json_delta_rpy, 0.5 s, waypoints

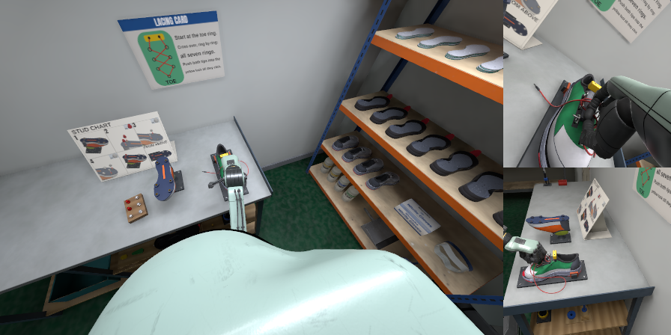R 589 -176 95, 22 -9 -97, 93 -27 23, 0, tips 20 46 130, 26 63 132, 8 54 75, -13 52 66. Base. Camera 94 -36 822, 51 -28 -81, -48 -88 0

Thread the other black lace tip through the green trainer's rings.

{"arm": {"position": {"x": 3.1, "y": 5.3, "z": -2.1}, "thumb": {"thumb_x": 4.0, "thumb_y": 17.3, "thumb_z": -9.1}, "index": {"index_x": 1.1, "index_y": -13.6, "index_z": -8.2}, "middle": {"middle_x": 0.0, "middle_y": 0.0, "middle_z": 0.8}, "ring": {"ring_x": 0.0, "ring_y": -0.3, "ring_z": -0.2}}, "base": {"forward": 0.0, "left": 0.0, "turn_left": -0.1}}
